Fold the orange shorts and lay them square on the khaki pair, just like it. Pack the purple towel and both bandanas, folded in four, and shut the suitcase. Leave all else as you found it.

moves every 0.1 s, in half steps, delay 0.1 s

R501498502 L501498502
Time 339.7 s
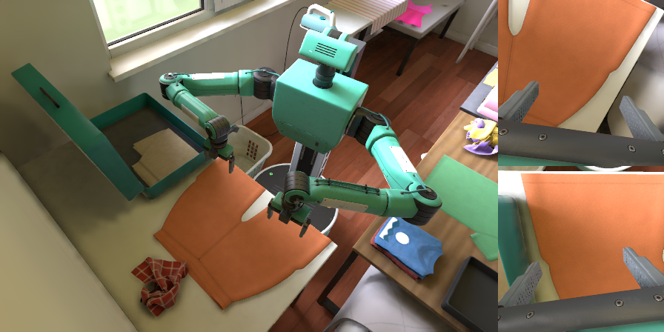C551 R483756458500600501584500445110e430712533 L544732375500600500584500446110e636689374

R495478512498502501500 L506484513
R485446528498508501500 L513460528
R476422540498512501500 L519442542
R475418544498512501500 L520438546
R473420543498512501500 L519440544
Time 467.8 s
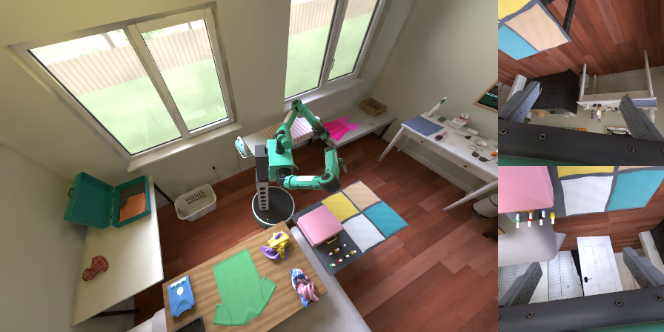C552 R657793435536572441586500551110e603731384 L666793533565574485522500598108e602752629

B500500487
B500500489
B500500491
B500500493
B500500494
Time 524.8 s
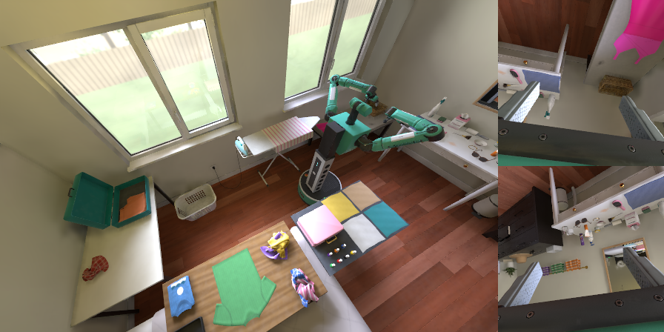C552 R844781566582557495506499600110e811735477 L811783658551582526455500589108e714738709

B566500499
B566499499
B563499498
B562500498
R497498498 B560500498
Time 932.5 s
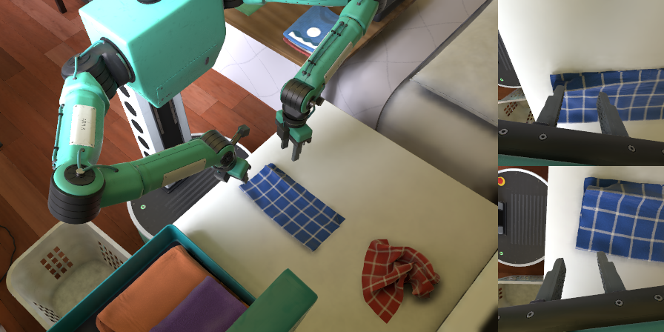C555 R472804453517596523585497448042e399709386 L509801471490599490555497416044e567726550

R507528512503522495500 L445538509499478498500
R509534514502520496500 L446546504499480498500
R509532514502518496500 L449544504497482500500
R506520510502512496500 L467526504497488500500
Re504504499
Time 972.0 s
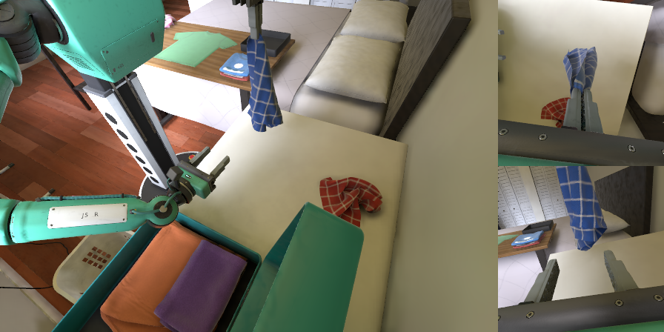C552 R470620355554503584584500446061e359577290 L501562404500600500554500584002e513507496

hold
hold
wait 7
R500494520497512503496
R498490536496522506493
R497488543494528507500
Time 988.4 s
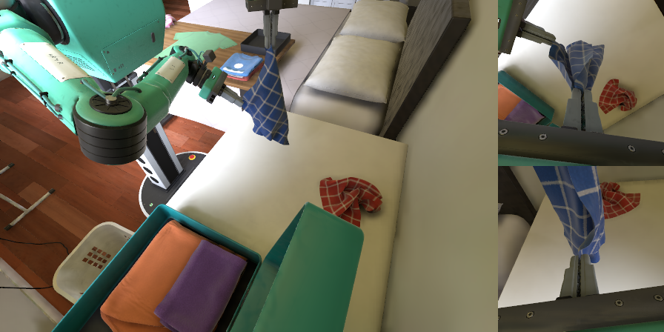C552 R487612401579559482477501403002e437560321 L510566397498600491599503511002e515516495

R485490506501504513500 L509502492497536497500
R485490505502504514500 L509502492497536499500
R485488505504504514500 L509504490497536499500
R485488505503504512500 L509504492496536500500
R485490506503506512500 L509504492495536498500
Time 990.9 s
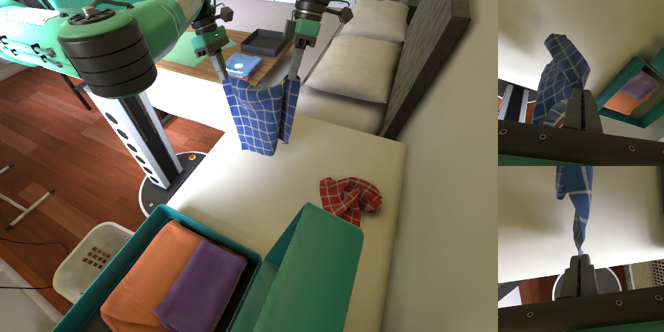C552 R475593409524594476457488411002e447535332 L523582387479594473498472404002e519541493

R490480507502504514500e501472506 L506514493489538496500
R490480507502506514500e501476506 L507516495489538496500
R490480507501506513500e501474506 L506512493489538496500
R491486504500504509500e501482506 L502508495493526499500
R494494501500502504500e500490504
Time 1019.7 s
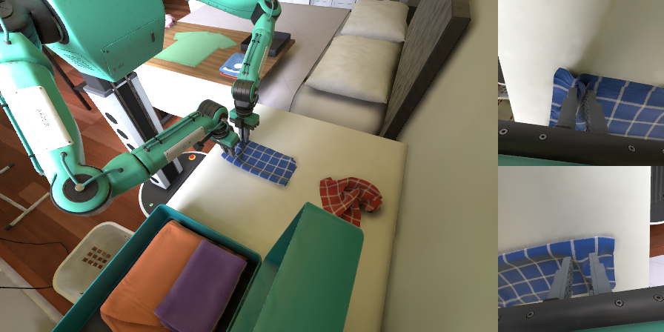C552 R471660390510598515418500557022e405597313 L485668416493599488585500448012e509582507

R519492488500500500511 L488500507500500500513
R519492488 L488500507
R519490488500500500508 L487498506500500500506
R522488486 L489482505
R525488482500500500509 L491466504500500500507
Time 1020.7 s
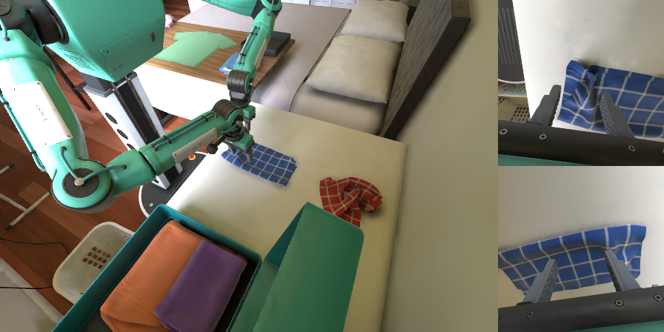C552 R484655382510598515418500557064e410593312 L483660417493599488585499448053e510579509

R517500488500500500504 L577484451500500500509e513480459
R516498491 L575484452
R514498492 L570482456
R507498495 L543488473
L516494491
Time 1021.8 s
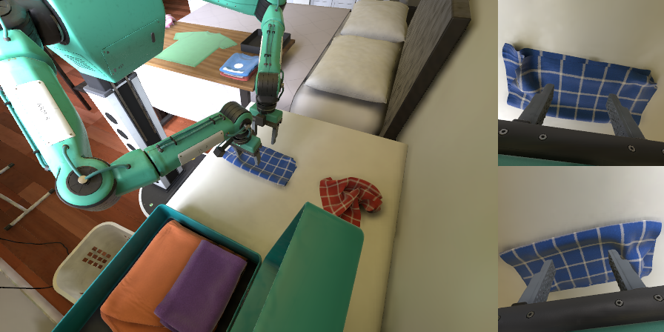C552 R490655379510598515418500557072e412592313 L505655403493599488585499448071e513574499

hold
hold
hold
R502522499496498502500 L501522502502500499500
R506546499495494502500 L503546503504500498500
R509560500493494503500e519512524 L504560505506498499500
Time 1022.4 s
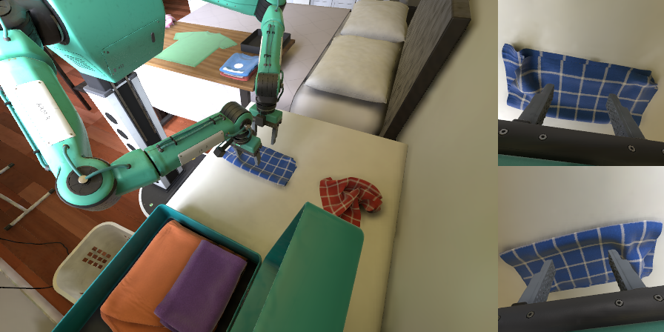C552 R490656378509599514417500556072e412592314 L505657403493599488585499448071e513575498

R511556500495494502500 L504556505505498498500
R506542499496496502500 L501542502
R498532501 L498528501
R498524501 L498524501
R498522501 L498522501
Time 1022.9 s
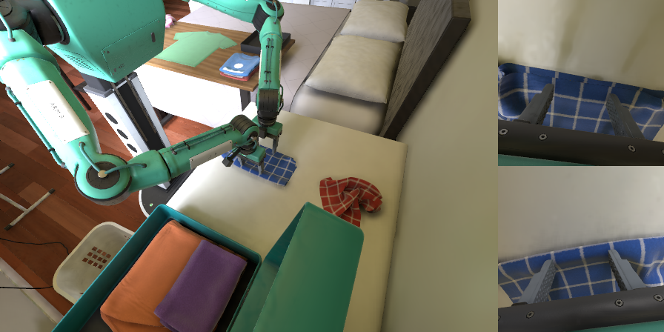C552 R492670378506599510415500552072e415596319 L506670404494599492586501449071e511581495

R498514501500500500497 L498514501
L499506503500500500497
hold
hold
hold
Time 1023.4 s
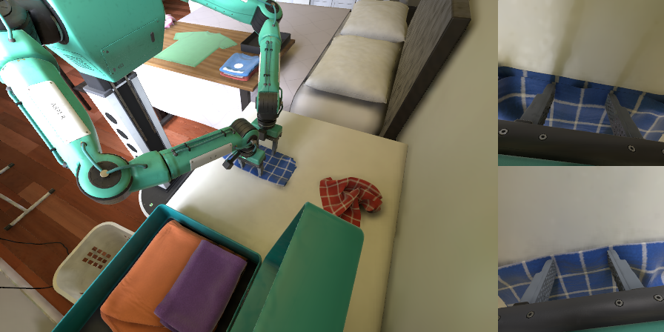C552 R492672378506599510415500552069e415597320 L506672404495599491586500449068e510582494

hold
R498504501500500500497 L496506502501500502497
hold
R497504499500500500497 L497506503500500500497
hold
hold
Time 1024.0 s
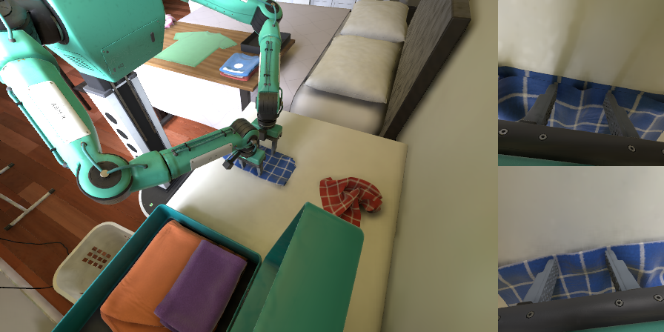C552 R492672378506599510415500552063e415597320 L506672404495599491586499448062e510582494

hold
R498504501500500500497 L497506503503500501497
hold
R498504501500500500497 L496506502500500500497
hold
hold
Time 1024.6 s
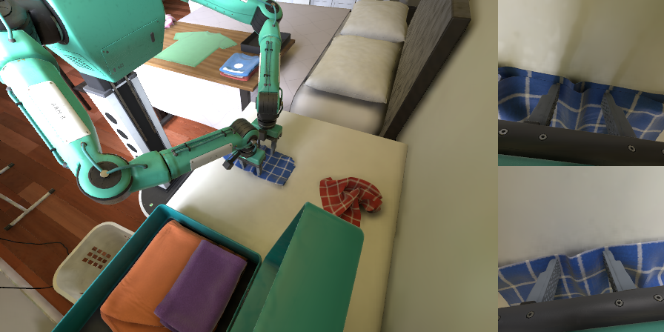C552 R492672378506599510415500552058e415597320 L506672403495599491586500448057e510582494

hold
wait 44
R498504501500500500497 L497506503501498502497
hold
R498504501500500500497 L496506502501500502497
L496506502500500500497
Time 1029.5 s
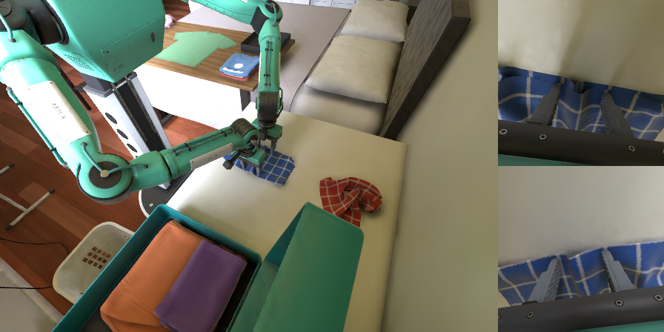C552 R492672378506599510415500552052e415597320 L506672404495599491586500449053e510582494

R497504499500500500497
L495506504
hold
hold
R498504501500502500497 L496506502501500502497
hold
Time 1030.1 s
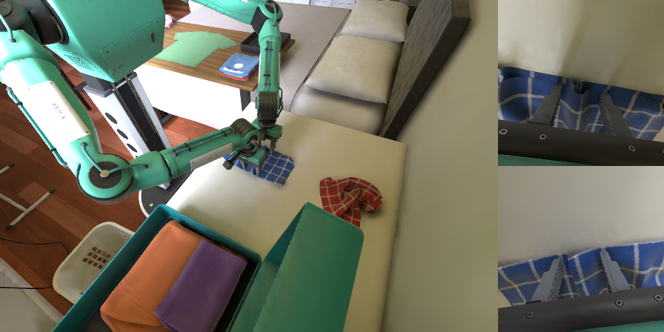C552 R492672378506599510415500552050e415597320 L506672404495599491586500449051e510582495

R498504501500500500497 L496506502501500502497
hold
L495506504500500500497
hold
hold
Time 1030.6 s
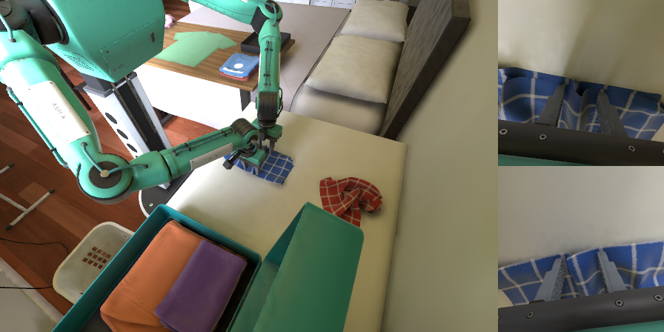C552 R492672378506599510415500552044e415597320 L506672404495599491586499449042e510582495

hold
R497504499500500500497 L496506502503500501497
hold
L496506502501500502497
hold
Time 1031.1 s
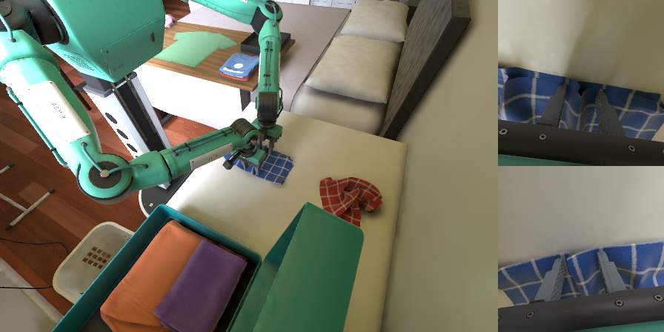C552 R492672378506599510415500552044e415597320 L506672404495600492586500449037e510582494

R498504501500500500497
hold
hold
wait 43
R498504501500500500497 L497506503500500500497
hold
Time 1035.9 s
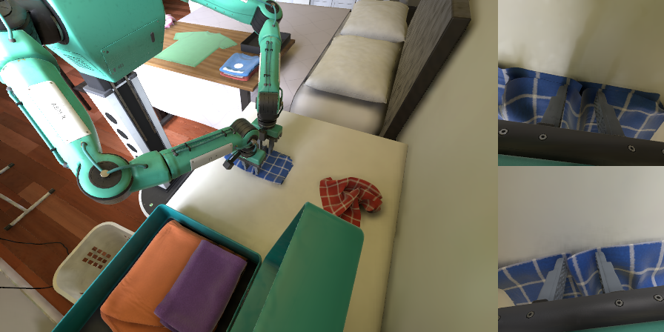C552 R492672378506599510415500552038e415597320 L506672404495599491586500449037e510582494

R497504499500500500497 L496506502501500502497
hold
R498504501500502500497
hold
hold
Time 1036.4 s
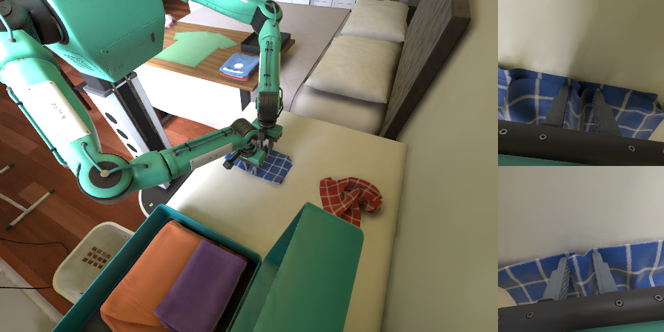C552 R492672378506599510415500553031e415597320 L506672404495599491586500449032e510582494

hold
R496504502500500500497 L496506502500500500497
hold
R497504499500500500497
hold
hold
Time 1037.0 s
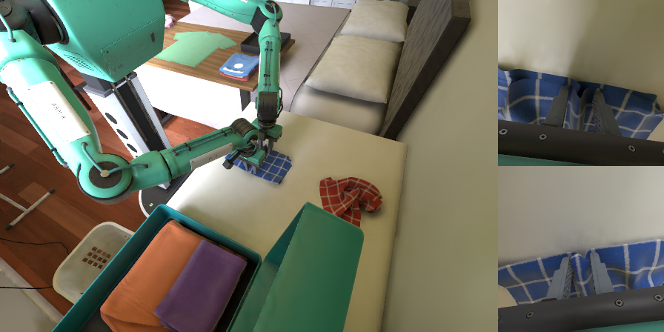C552 R492672378506599510415500553025e415597320 L506672404495599491586500449032e510582494

hold
L496506502501500502497
hold
L497506503500500500497
Le500498496
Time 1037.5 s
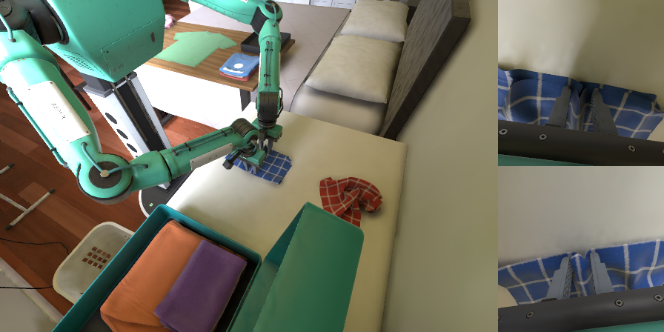C552 R492672378506599510415500553025e415597320 L506672403495599491586500449027e510582494

R497504499500500500497 L495506502501500502497
L496506502
R497504499500500500497 L496506502500500500497
hold
hold
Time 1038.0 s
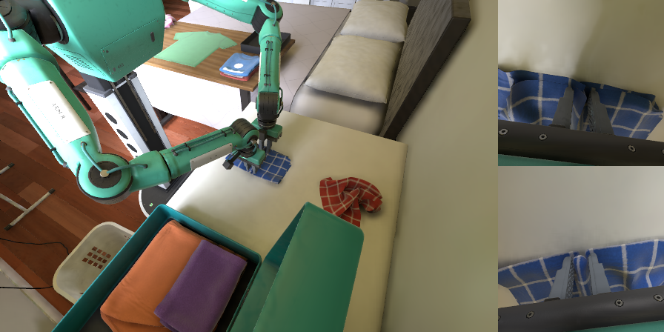C552 R492672378506599510415500553020e415597320 L506672404495599491586500449020e510582494

hold
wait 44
R498504501500500500497 L498506501501500502497
hold
R497504499500500500497 L496506502500500500497
hold
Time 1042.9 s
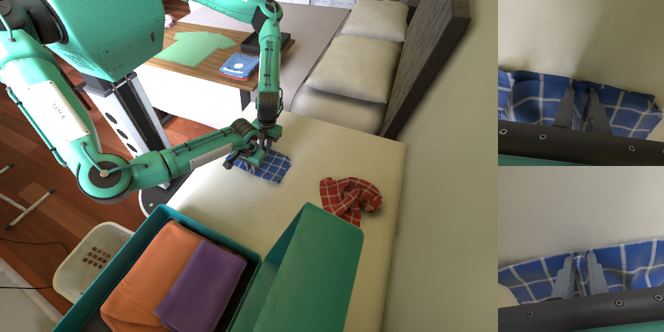C552 R492672378506599510415500552015e415597320 L506672404495599491586500449015e510582494

R497504499500500500497 L499506503500500500497
hold
hold
hold
R498504501500500500497 L499506503500500500497
hold
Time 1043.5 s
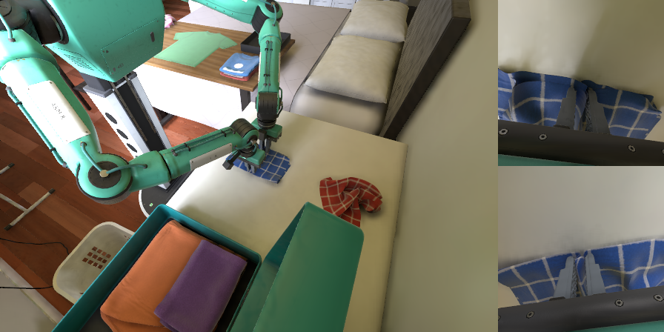C552 R492672378507599510415500552012e415597320 L506672404495599491586500449014e510582494

L498506501500500500497
hold
hold
L497506503
hold
R500498500 L500498500
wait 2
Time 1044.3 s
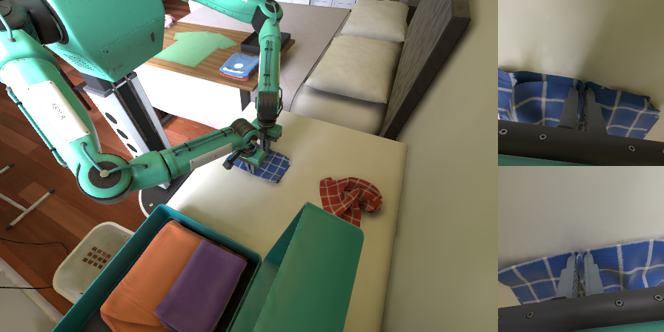C552 R492672378506599510415500552009e415597320 L506672404495599491586500449008e510582494

L496500502
hold
hold
R498500501
R498494501500500500497 L498494501500500500497
R496482502 L498482501
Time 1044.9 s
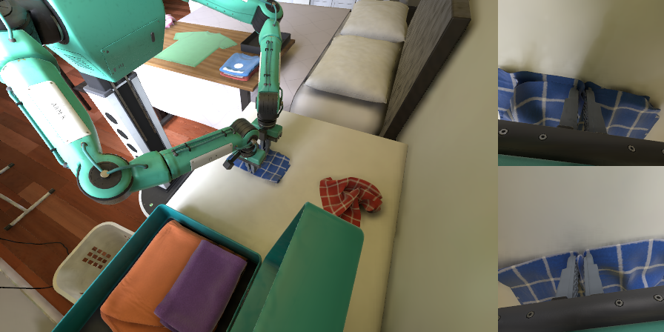C552 R492672378506599511415500552009e415597320 L506672403495599491586500449008e510582494

R497470499 L498470501
R497464499500500500497 L498464501
R497464499 L497464503500500500497
R496464500 L497464503
R497464499500500500506 L498464501
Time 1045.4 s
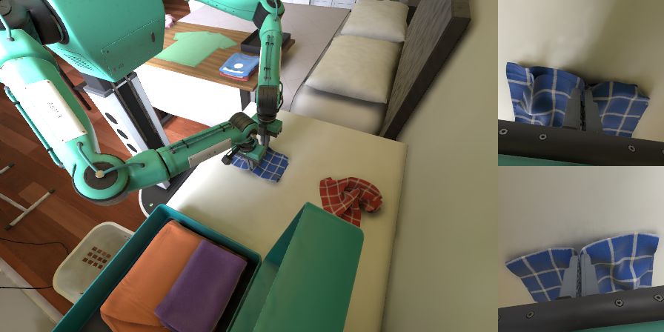C552 R492666378506599511415500552003e415594318 L506665404495599491586500449003e511579496

R497464499 L498464501500500500506
R497470499498500501506 L499470503
R498482501
L499494503
hold
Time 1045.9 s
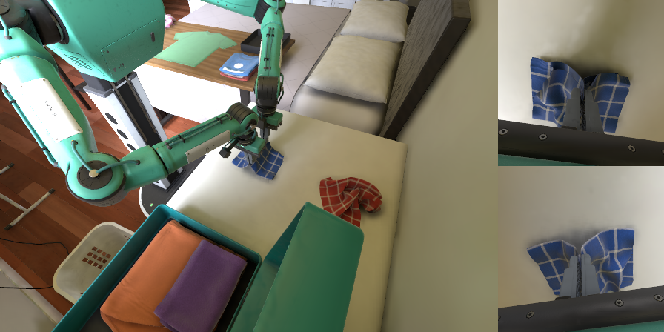C552 R492658378506599510415500552003e415592316 L506658404494599491586500449003e513575497

hold
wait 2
R497474497500498500500 L499474498
R495450493500496500500 L498450496499498498500e509474496
R496438491500496500500 L498438495501496497500
R494438492500496500500 L496440495502496499500
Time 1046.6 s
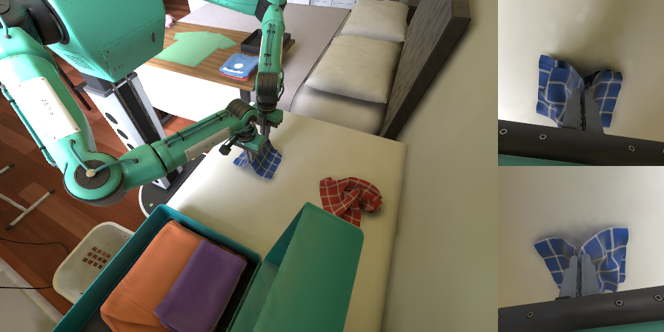C552 R492653378506599511414500551003e416589315 L506653403495599490586499450003e514573498

R496438491500496500500 L498438495501496502500
R497440493500494500500 L499438494500496500500
R497438493e510466487 L498438495502496499500
R497438488498494501500 L496438491502494499500
R499436468498488501500 L491436475500488500500
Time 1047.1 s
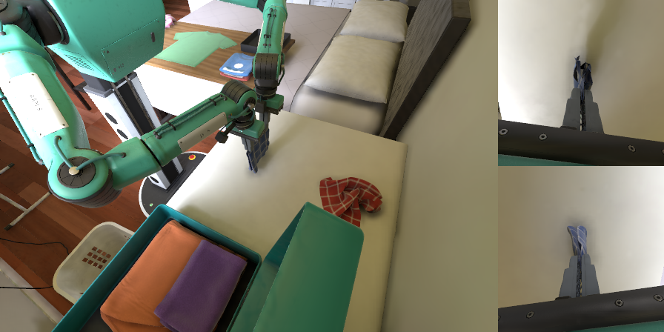C552 R491638376506599511412500547003e416582311 L506637401496599490588499453003e516566498

R502434449500482500500 L486434458500484500500e506472458
R503432437500480500500 L483432446502480499500e505468446
R503432433500478500500 L482432444502478499500e502470440
R502432436498478501500 L483434446500478500500e500474445
R504432439498478501500 L484432448500478500500e498474446
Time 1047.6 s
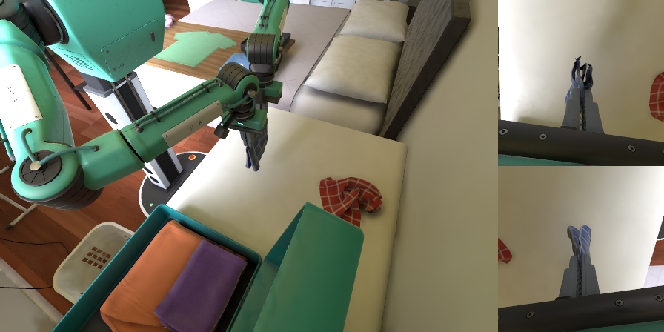C552 R492621364505599512406500534003e414572304 L503620390497600490594499466003e517558487

R507432440500478500500 L484432448500478500500e496470441
R506436443500480500500 L485436450500480500500
R501460462500488500500 L491460469500488500500
R498484486 L495484489
L499498503500498500500
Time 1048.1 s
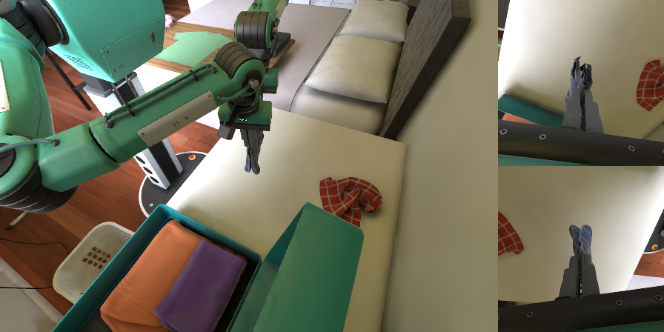C552 R494606349503599513401500517003e411563299 L499605377499599490599499483003e516551475

hold
hold
hold
hold
hold
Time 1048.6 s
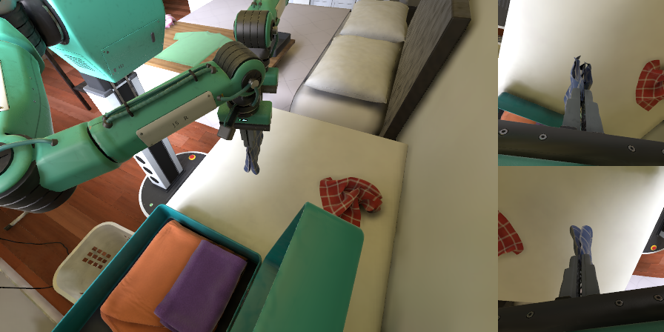C552 R494605349502599513401500517003e411563299 L499605377499599490599499484003e516551474

hold
hold
hold
hold
hold
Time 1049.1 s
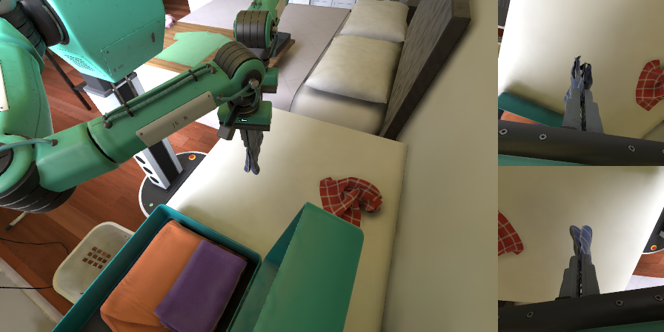C552 R494605349502599513401500517003e411563299 L499605377499599490599499484003e516551474

B500500493
B500500480
B500500465
B500500451
B500500440
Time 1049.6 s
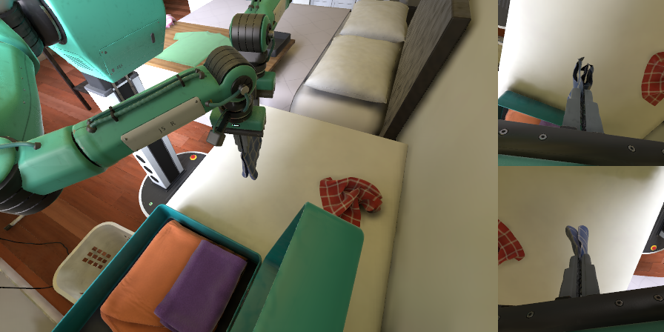C552 R489605343503599512402500522003e403563298 L496605371498599490598500478003e517551467

B500500431
B500500426
B500500425
B500500428
B500500433
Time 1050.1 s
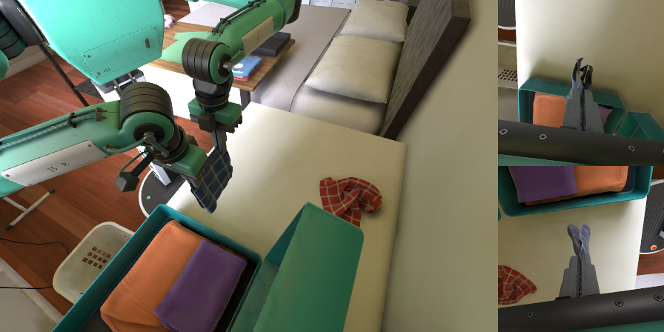C552 R459605318506599512411500545003e365563295 L473605343496599491589500455003e518551431

B500500442
B500500454
B500500468
B500500484
hold
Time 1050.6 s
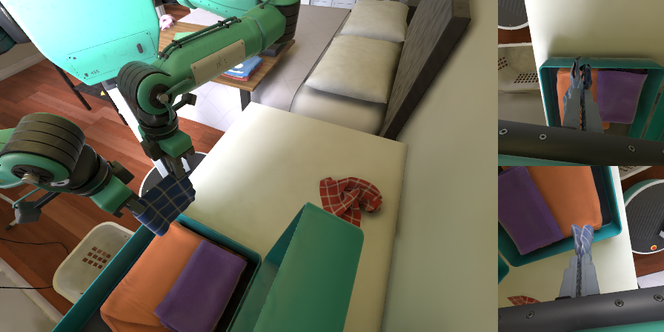C552 R433605304508599510421500561003e336563300 L451605326494599492579499439003e512551404

hold
hold
hold
hold
R499498503500500500500 L499498503500500500500
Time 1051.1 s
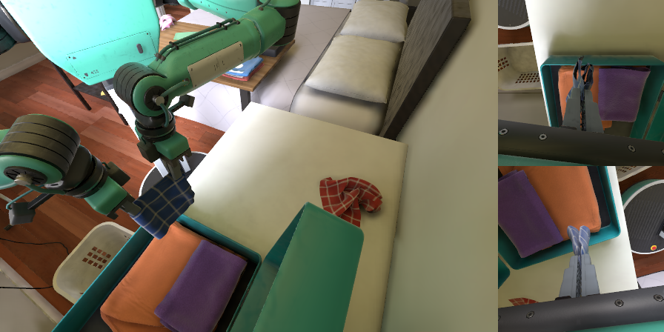C552 R432605304508599510421500562003e335563300 L451605326494599492579500438003e512551403

R501498502 L501498502
R514506483497498497500 L511508486498496496500
R530518459495494493500 L523518464496492495500
R541526443495492493500 L532526449495490493500
R543526440495492493500 L535528445494490492500
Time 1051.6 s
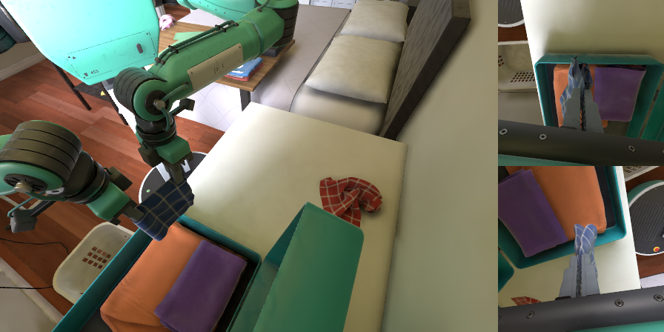C552 R434606301509599509421502561003e337563300 L452606323496599491580498440003e511552402

R544524441494490492500 L534528448494490492500
R541524443492490491500 L532526449494490492500
R541524443492492491500 L532524449494488492500
R542524442494492492500 L532526449494488492500e470506472
R542524442494492492500 L532526449494490492500e467506471
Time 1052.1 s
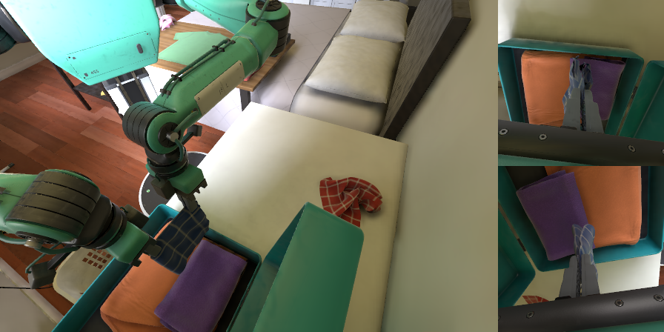C552 R446614283516599506416511553003e347565301 L461613308504599486586490449003e505554396

R543522444492492492500 L532524449494490492500e469504474
R529514461493494494500 L522516466495492493500e477506482
L511506486
hold
hold
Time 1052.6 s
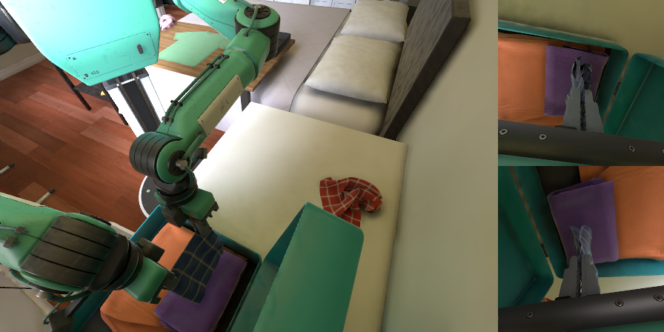C552 R454619272521598503413517547003e355566303 L468619297511598483588483456003e500555391

R499498503
hold
R501500502
R502498504
R502498504
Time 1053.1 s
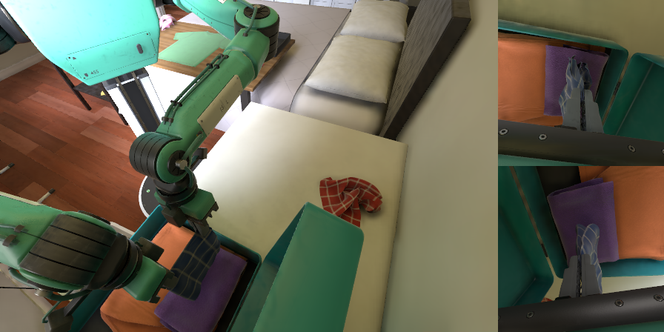C552 R454619272521598503414517547003e355566303 L468619297511598483588483456003e500555391

hold
hold
hold
hold
hold
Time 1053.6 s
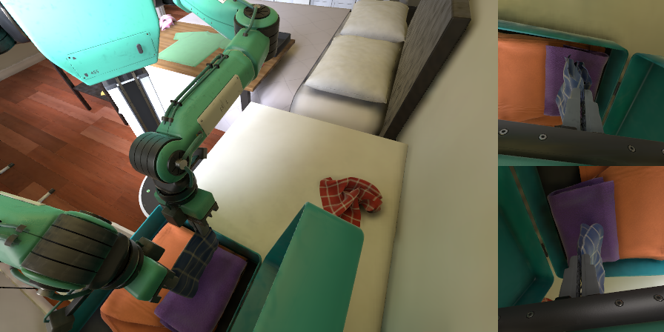C552 R454619272521598502414517547003e356566303 L468619297511598483588483456003e500555391

hold
hold
hold
hold
hold
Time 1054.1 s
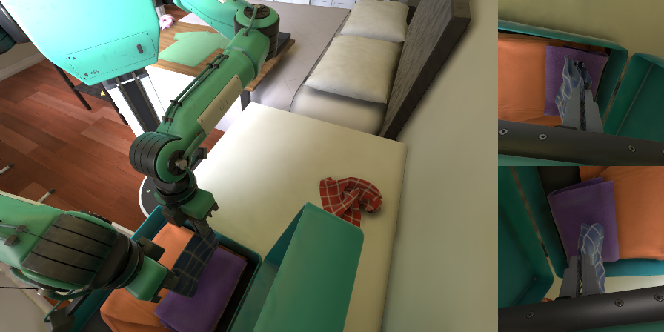C552 R454619272521598502414517547003e356566303 L468619297511598483588483456003e500555391

hold
hold
hold
hold
hold
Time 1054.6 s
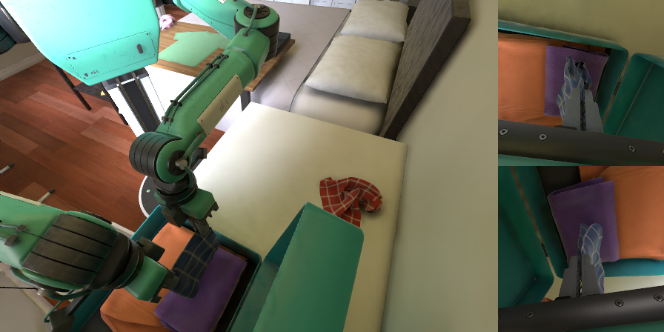C552 R454619272521598502414517547003e356566303 L468619297511598483588483456003e500555391

hold
hold
hold
hold
hold
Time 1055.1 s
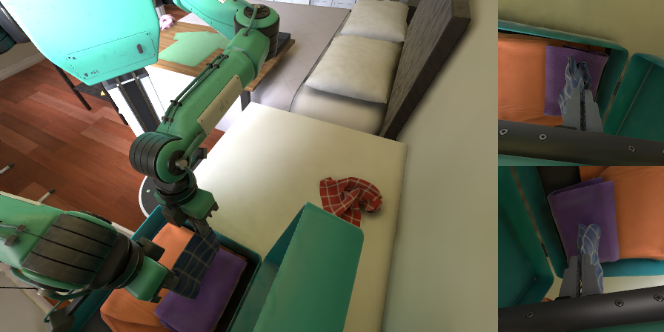C552 R454619272521598502414517547003e356566303 L468619297511598483588483456003e500555391

hold
hold
hold
hold
hold
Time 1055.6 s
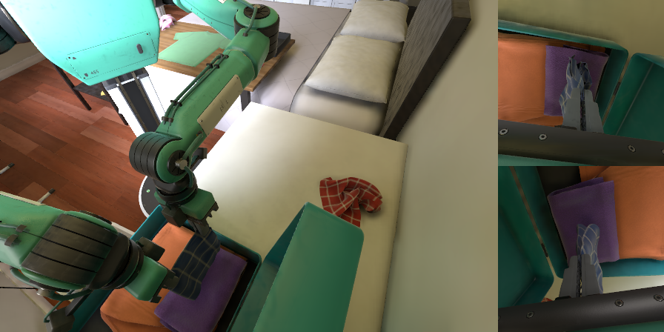C552 R454619272521598502414517547003e356566303 L468619297511598483588483456003e500555391

hold
R490514507498500496500 L492516508497500497500
R481530511497500493500 L484532514495500493500
R473532514496502491500 L477534517494500492500
R471520515496502491500e457514497 L474520516497498493500
